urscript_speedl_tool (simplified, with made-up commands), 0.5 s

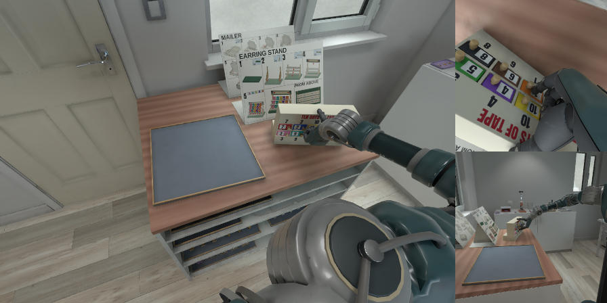R 327 489 577, 4 18 98, -1 98 -18, 60, tips 15 -6 124, 15 95 126, 6 44 74, -10 40 66, -22 39 59. Base. Head -50 48. Camera 1422, 0 74 67, 100 0 0

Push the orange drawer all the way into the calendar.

speedl(in_tool([0.001, -0.044, -0.012, -0.20, 0.00, 0.01]), a=5)
rq_move(149)
set_thumb([0.000, -0.010, 0.003])
set_index([-0.001, 0.021, -0.002])
set_middle([0.000, 0.000, 0.000])
set_ring([0.000, 0.000, 0.000])
set_little([0.000, 0.000, 0.000])
set_base([0.000, 0.000, 0.000])
set_head([0.00, 0.00])
